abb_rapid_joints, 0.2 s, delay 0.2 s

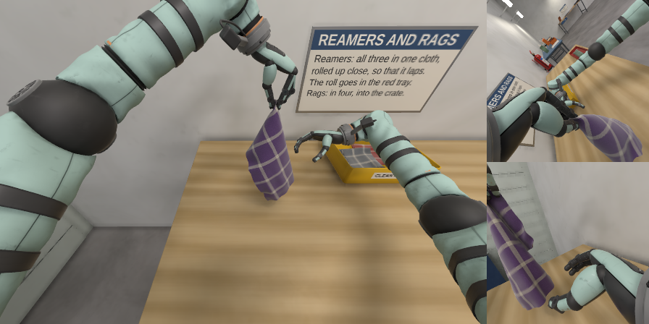R joints 72 44 -29 45 156 -108 26, 604 -192 166, -56 66 -50, 76 65 0, 52, tips 13 7 104, 18 71 105, 3 72 105. L joints 116 26 -54 50 141 -101 2, 550 -73 342, 0 -1 -100, -9 100 -1, 0, tips 12 -31 105, 19 -41 105, 3 -43 102. Torso joints 208. Base. Head 0 30. Camera 175 -1 489, 77 0 -64, 0 -100 0
T_ROB_R: MoveAbsJ [71.9,44.2,-28.6,44.8,156.0,-107.8,26.2], vmax, fine, tool0;
T_ROB_R: g_MoveTo 51.7;
T_ROB_R: Set_thumb [12.7,7.2,104.5];
T_ROB_R: Set_index [17.9,71.2,105.3];
T_ROB_R: Set_middle [3.5,71.7,105.3];
T_ROB_L: MoveAbsJ [115.6,26.0,-54.4,49.9,141.1,-101.2,2.2], vmax, fine, tool0;
T_ROB_L: g_MoveTo 0.0;
T_ROB_L: Set_thumb [12.1,-30.9,104.7];
T_ROB_L: Set_index [18.8,-41.3,105.3];
T_ROB_L: Set_middle [3.3,-43.1,102.3];
Set_torso [208.0];
Set_base [0.0,0.0,0.0];
Set_head [0.0,29.9];

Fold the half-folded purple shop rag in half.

T_ROB_R: MoveAbsJ [70.2,44.3,-28.3,48.4,154.5,-105.2,26.5], vmax, fine, tool0;
T_ROB_R: g_MoveTo 61.9;
T_ROB_R: Set_thumb [12.7,0.2,104.5];
T_ROB_R: Set_index [17.9,78.2,105.3];
T_ROB_R: Set_middle [3.5,78.7,105.3];
T_ROB_L: Set_thumb [16.7,-59.7,90.5];
T_ROB_L: Set_index [14.3,-20.5,94.3];
T_ROB_L: Set_middle [3.7,-39.5,100.5];
Set_base [0.2,0.2,0.0];
Set_head [0.0,29.8];
